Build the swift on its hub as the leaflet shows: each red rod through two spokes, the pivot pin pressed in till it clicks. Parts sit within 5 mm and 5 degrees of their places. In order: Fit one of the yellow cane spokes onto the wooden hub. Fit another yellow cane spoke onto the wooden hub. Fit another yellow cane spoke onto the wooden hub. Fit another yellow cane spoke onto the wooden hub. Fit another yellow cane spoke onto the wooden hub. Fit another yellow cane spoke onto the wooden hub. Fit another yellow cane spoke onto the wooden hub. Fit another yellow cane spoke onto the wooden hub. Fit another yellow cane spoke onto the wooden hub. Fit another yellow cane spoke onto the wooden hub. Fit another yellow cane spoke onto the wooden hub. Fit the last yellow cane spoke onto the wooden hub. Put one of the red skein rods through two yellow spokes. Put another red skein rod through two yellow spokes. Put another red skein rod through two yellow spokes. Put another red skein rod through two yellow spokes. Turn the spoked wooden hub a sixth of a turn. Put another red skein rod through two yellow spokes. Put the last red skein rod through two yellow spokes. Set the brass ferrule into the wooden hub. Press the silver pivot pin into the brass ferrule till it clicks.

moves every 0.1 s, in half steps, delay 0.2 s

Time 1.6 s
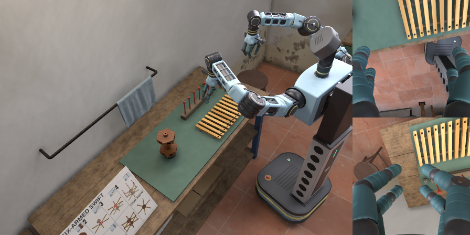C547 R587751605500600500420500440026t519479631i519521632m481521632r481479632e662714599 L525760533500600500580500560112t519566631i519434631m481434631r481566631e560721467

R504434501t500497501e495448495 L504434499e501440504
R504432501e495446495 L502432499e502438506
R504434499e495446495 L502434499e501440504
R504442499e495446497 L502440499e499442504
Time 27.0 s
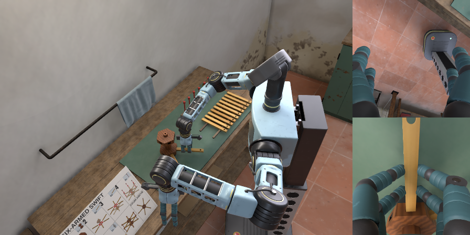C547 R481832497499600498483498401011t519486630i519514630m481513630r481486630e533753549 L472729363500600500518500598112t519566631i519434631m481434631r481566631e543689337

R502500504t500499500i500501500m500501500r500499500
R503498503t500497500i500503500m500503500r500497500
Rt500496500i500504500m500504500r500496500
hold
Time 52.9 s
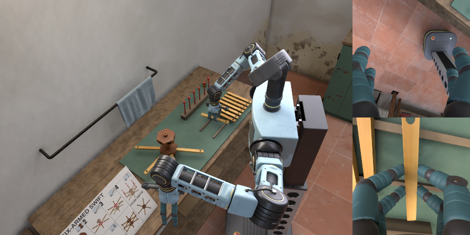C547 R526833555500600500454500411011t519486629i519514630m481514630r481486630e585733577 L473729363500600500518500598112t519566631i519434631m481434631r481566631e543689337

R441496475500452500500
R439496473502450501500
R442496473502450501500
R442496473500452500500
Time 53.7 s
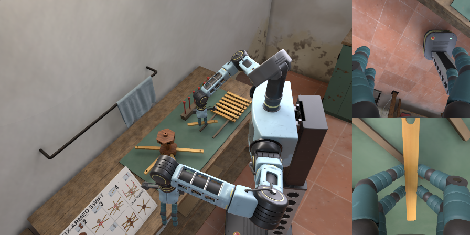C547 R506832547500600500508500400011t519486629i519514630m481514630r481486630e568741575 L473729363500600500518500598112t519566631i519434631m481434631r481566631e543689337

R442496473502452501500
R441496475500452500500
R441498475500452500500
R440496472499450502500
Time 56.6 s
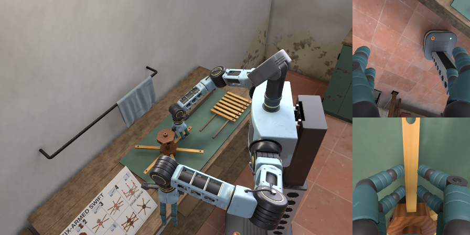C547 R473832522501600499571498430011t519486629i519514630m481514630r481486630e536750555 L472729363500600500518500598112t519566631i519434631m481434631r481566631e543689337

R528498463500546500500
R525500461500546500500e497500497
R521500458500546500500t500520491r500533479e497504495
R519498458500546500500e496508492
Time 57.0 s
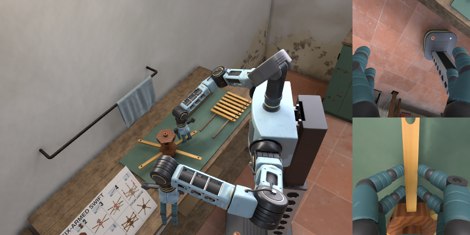C547 R477832516501600499551499414011t519486629i519514630m481514630r481486630e538751556 L473729363500600500518500598112t519566631i519434631m481434631r481566631e543689337

R517498457498546499500e496512489
R513498456499546502500e491510485
R510500456499544502500
R508500455500544500500
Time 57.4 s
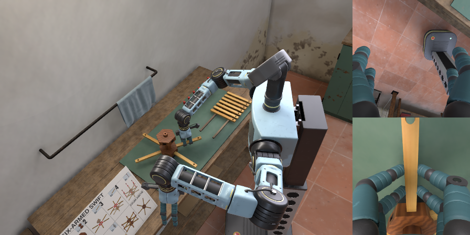C547 R480832510500600499527499404011t519486630i519514630m481514630r481486630e537752555 L473729363500600500518500598112t519566631i519434631m481434631r481566631e543689337

R504498454498546499500
R501498454498544499500
R499498460499540502500
R497500469499532502500
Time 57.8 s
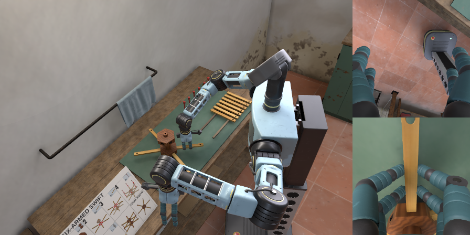C547 R481832502500600499501499400012t519486630i519514630m481514630r481486630e536754552 L473729363500600500518500598112t519566631i519434631m481434631r481566631e543689337

hold
R500498497500504500500t500515494i500474486m500474486r500526486
Rt500505498i500490496m500490496r500510496
Rt500499500i500501500m500501500r500499500
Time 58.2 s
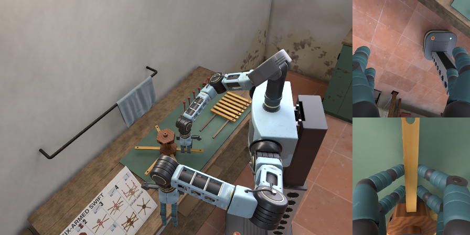C547 R481832496500600498481498402011t519486630i519514630m481514630r481486630e534756549 L473729362500600500518500598112t519566631i519434631m481434631r481566631e543689337

Rt500497500i500503500m500503500r500497500
Rt500497500i500504500m500503500r500497500
Ri500502500
hold
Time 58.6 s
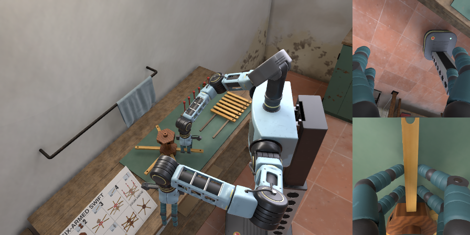C547 R481832497500600498482498402016t519484630i519516630m481516631r481484631e534756549 L473729362500600500518500598112t519566631i519434631m481434631r481566631e543689337

Rt500499500i500502500m500503500r500498500
Rt500498501i500503501r500497501
Rt500498501m500503501
Rt500498501
Rr500499500
Ri500501500m500501500
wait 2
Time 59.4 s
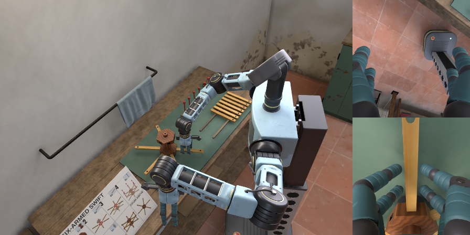C547 R481832497500600498482498402025t519479631i519521631m481521631r481479631e534756549 L472729362500600500518500598112t519566631i519434631m481434631r481566631e543689337

R502482501t500503499i500495499m500495499r500505499
R506464505t500507497i500488496m500488496r500512496
R522452523500504500500t500503499i500495498m500495498r500505498
R542454547500510500500t500498501i500503501m500502501r500497501
R564468573500516500500i500506502m500506502r500494502
R580484592500520500500
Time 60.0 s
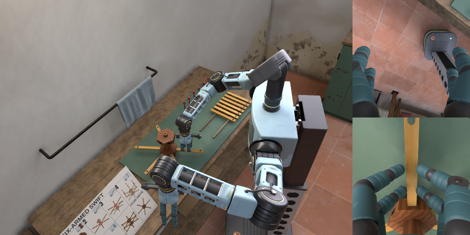C547 R482828498500600498482498402013t519484629i519513629m481514629r481486629e535754551 L472729362500600500518500598112t519566631i519434631m481434631r481566631e543689337

R590496602501522498500
R593502607501524498500
R593506607501524498500
R594510606501524498500
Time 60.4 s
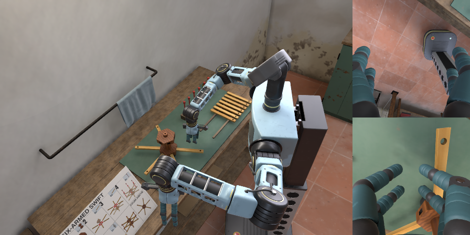C547 R493824511499600499472498404022t519480631i519519631m481519631r481481631e547750563 L473729363500600500518500598112t519566631i519434631m481434631r481566631e543689337

R596512607500524497500
R594512606501524498500
R594514606501524498500
R594514606501524498500
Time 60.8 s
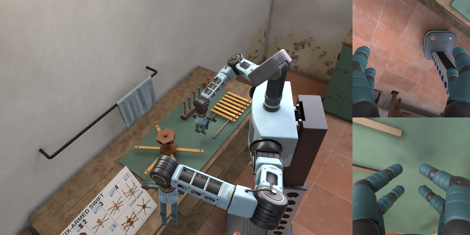C547 R508825529499600499459499409023t519480631i519519631m481519631r481481631e565744573 L473729363500600500518500598112t519566631i519434631m481434631r481566631e543689337

R593514607501524498500
R593516605501522498500
R591520603501522498500
R586526600501520498500
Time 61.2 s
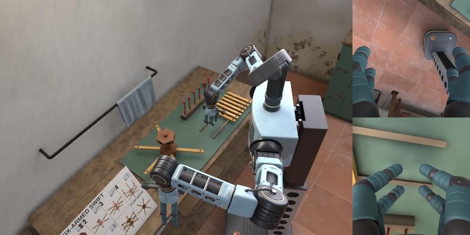C547 R523828546499600499447499415023t519480631i519519631m481519631r481481631e583734577 L473729363500600500518500598112t519566631i519434631m481434631r481566631e543689337

R574526584501516498500
R554522563501512498500
R535514536
hold
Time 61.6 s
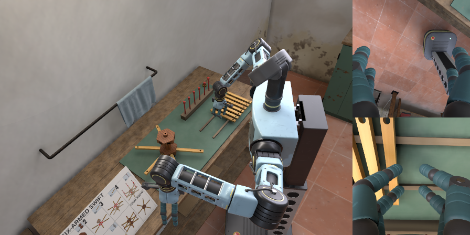C547 R537832563500600500437500422023t519480631i519519631m481519631r481481631e593726577 L473729363500600500518500598112t519566631i519434631m481434631r481566631e543689337

hold
hold
hold
R500516500
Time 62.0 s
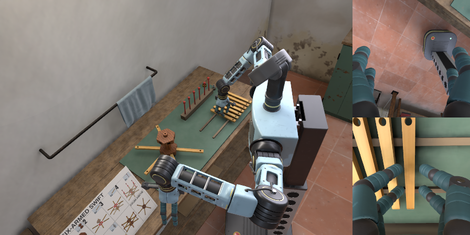C547 R541834567500600500435500424023t519480631i519519631m481519631r481481631e595725576 L473729363500600500518500598112t519566631i519434631m481434631r481566631e543689337

R500530500500500503500
R500536497
R500530497t500505500i500496500m500496500r500504500
R497522495
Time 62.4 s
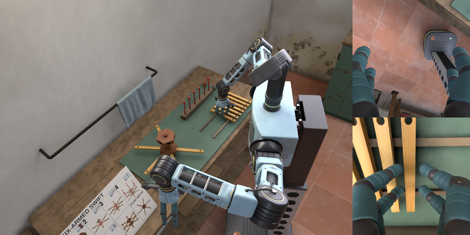C547 R541837567500600500435500424023t519480631i519519631m481519631r481481631e594726577 L473729363500600500518500598112t519566631i519434631m481434631r481566631e543689337

R496516492i500496500m500496500r500504500
Rt500508497i500487495m500487495r500513495
R498502496t500517492i500474487m500475487r500525487
R497484495500498500500t500523488i500466480m500467480r500534480
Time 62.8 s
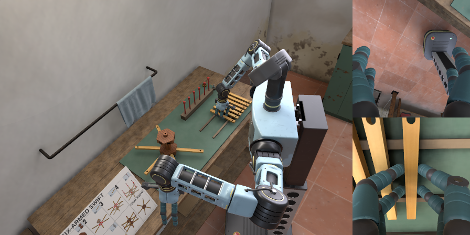C547 R541840567499600500435500424016t519484631i519516631m481516631r481484631e591729577 L473729363500600500518500598112t519566631i519434631m481434631r481566631e543689337

R494466492500496500500i500467480
R477456484500486500500
R461460475500474500500i500467479m500468480r500532480
R446472468500462500500
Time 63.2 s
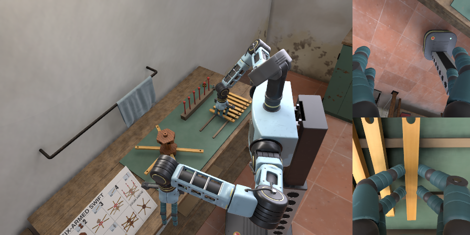C547 R539838566499600500436500423012t519486630i519514630m481514630r481486630e592728577 L473729363500600500518500598112t519566631i519434631m481434631r481566631e543689337

R437484466500456500500
R434492467500452500500
R434496467500452500500
R434496467502452501500
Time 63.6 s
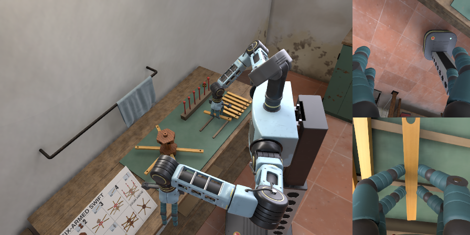C547 R531833561500600500454500411011t519486630i519514630m481514630r481486630e589730577 L473729363500600500518500598112t519566631i519434631m481434631r481566631e543689337

R435496465502452501500e446530497
R434496464502452501500
R433496465500452500500
R434496467500452500500
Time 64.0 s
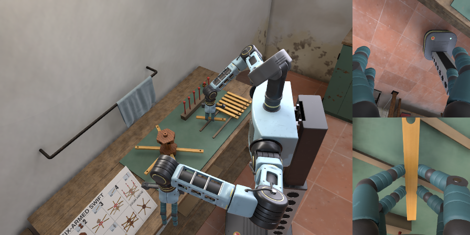C547 R519833555500600500480500402011t519486630i519514630m481514630r481486630e581736577 L473729363500600500518500598112t519566631i519434631m481434631r481566631e543689337

R434496467500452500500
R434496467502450501500
R434496467502450501500
R434496467500452503500
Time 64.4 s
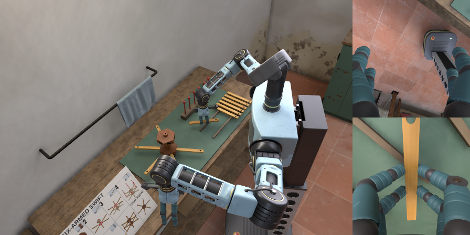C547 R508832550500600500508500400011t519486630i519514630m481514630r481486630e572740575 L472729363500600500518500598112t519566631i519434631m481434631r481566631e543689337

R434496467499452502500
R434498467500452500500
R434498464500452500500
R434496464502452501500
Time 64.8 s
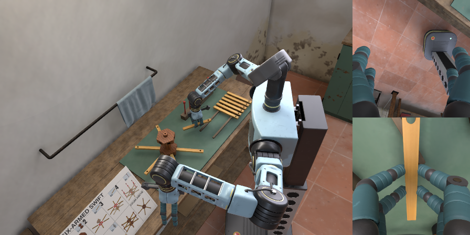C547 R497832544500600500535500406011t519486630i519514630m481514630r481486630e562744572 L473729363500600500518500598112t519566631i519434631m481434631r481566631e543689337

R437496464502452501500
R439498458500452503500
R443498456500452503500
R456500459500460500500
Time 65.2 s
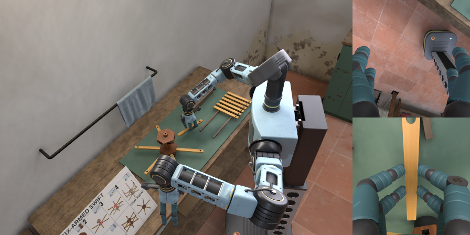C547 R486832538500600500560500420011t519486630i519514630m481514630r481486630e552747567 L472729363500600500518500598112t519566631i519434631m481434631r481566631e543689337

R468500466500470500500
Re477498484
R493500489500492503500
hold
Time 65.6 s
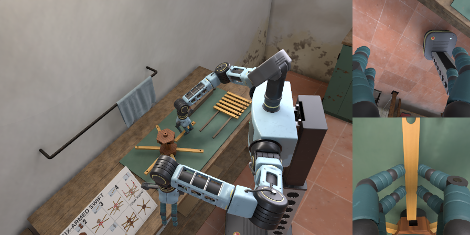C547 R478832532500600500576500435011t519486630i519514630m481514630r481486630e544749562 L472729363500600500518500598112t519566631i519434631m481434631r481566631e543689337

hold
R502498501
R502498501500500500500
R498498499498500499500
R494498495498498496500
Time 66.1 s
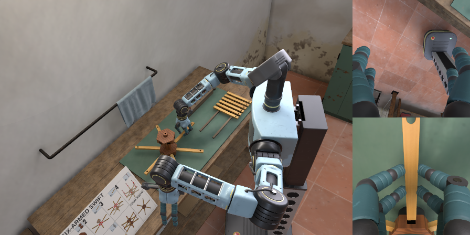C547 R477832531499600500577501436011t519486630i519514630m481514630r481486630e543749561 L473729363500600500518500598112t519566631i519434631m481434631r481566631e543689337

R492498491
R489498485
R486498483
R482498478
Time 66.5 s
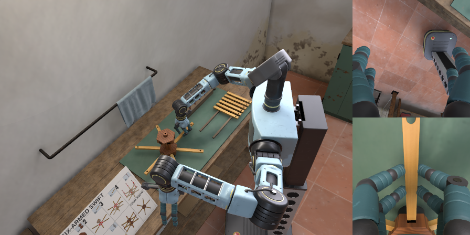C547 R476832530501600500578499437011t519486630i519514630m481514630r481486630e541749560 L473729363500600500518500598112t519566631i519434631m481434631r481566631e543689337

R480498473
R479498472
R483498476
R488498483
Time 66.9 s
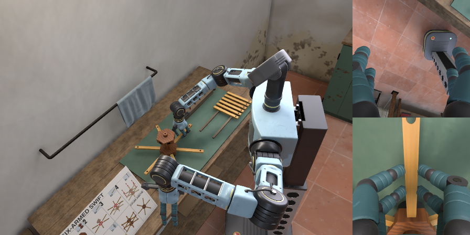C547 R473832526501600499578499437011t519486630i519514630m481514630r481486630e538750557 L473729363500600500518500598112t519566631i519434631m481434631r481566631e543689337

Rt500511495i500482491m500482492r500518492
Rt500499500i500499500m500501500r500501500
Rt500498500i500502500m500502500r500498500
Rt500496500i500504500m500504500r500496500
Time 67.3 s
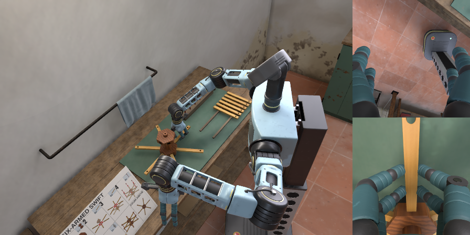C547 R471832524501600500578499437012t519486630i519514630m481514630r481486630e536750554 L472729363500600500518500598112t519566631i519434631m481434631r481566631e543689337

hold
hold
Rt500498500i500502500m500502500r500498500
Rt500498501i500502501r500498501
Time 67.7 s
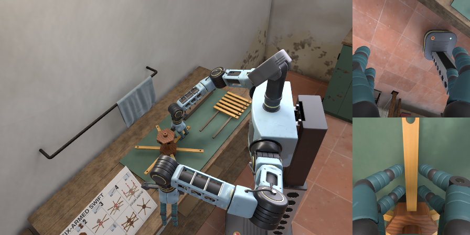C547 R471832523501600500578499437021t519482630i519518630m481518630r481482630e536750554 L472729363500600500518500598112t519566631i519434631m481434631r481566631e543689337

Rt500498501i500502501m500502501r500498501
Rr500498501
Ri500501500
Rt500499500i500501500m500501500r500499500
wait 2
R502482501t500503500i500495499m500496499r500505499
R506462502500502500500t500510497i500485495m500485495r500515495
R521452512500512500500t500505499i500492498m500492498r500508498
R541454526500524500500t500498501i500503501m500502501r500497501
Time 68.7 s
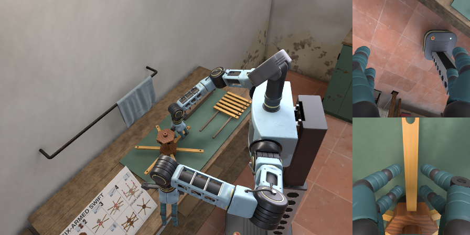C547 R471831524501600500578499437025t519479631i519520631m481521631r481480631e536750554 L472729363500600500518500598112t519566631i519434631m481434631r481566631e543689337

R562468541500536500500
R573482550500542500500
R581494553500546500500
R582500555500548500500
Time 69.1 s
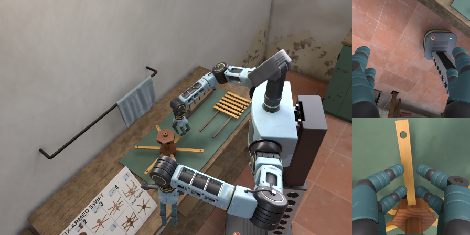C547 R476824527500600500570499429019t519482631i519516630m481516630r481484630e541747560 L472729362500600500518500598112t519566631i519434631m481434631r481566631e543689337

R583504553498550499500
R582504555498550499500
R582506555500550497500m500501500
R581506553501550498500
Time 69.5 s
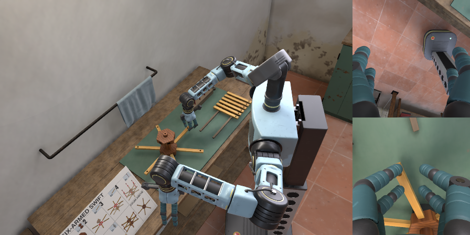C547 R489824536500600500549500413023t519480631i519519631m481519631r481481631e554745569 L473729363500600500518500598112t519566631i519434631m481434631r481566631e543689337

R582506552501550498500
R580508550500550500500
R580508550500548500500
R579510552500548500500
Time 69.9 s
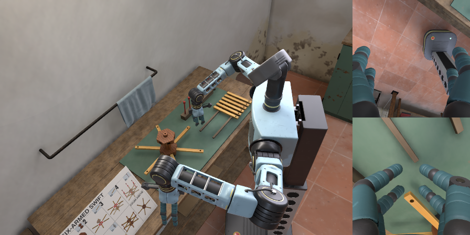C547 R502825544500600500522500402023t519480631i519519631m481519631r481481631e567741574 L473729363500600500518500598112t519566631i519434631m481434631r481566631e543689337

R579508552500548500500
R579508552498550499500
R580510550500550497500
R580510550501550498500
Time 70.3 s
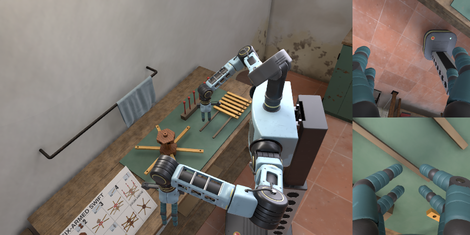C547 R515826553499600500494500400023t519480631i519519631m481520631r481481631e579736577 L473729363500600500518500598112t519566631i519434631m481434631r481566631e543689337

R582512552501550498500
R583512553500550500500
R586518556500548500500
R586522556500548500500
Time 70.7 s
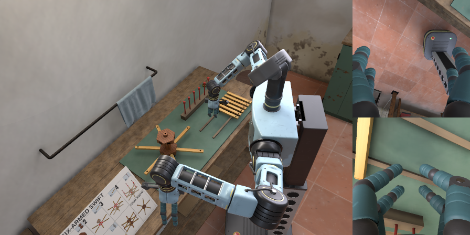C547 R528828562500600500465500406023t519480631i519519631m481520631r481481631e589729577 L473729363500600500518500598112t519566631i519434631m481434631r481566631e543689337

R577524551500540500500e539478493
R562522541501530498500
R539514525500518500500
R521508512
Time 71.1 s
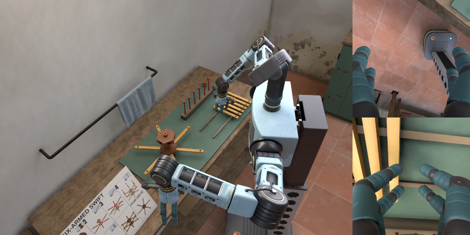C547 R542832571500600500442499419023t519480631i519519631m481520631r481481631e597723576 L473729363500600500518500598112t519566631i519434631m481434631r481566631e543689337

hold
hold
hold
R503514497
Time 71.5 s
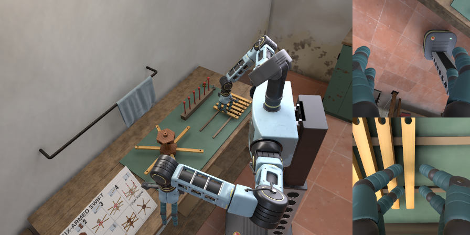C547 R546834574500600499435499424023t519480631i519519631m481520631r481481631e599723575 L473729363500600500518500598112t519566631i519434631m481434631r481566631e543689337

R503528497501500498500
R501534496
R500530497t500505500i500495500m500496500r500505500
R498522496
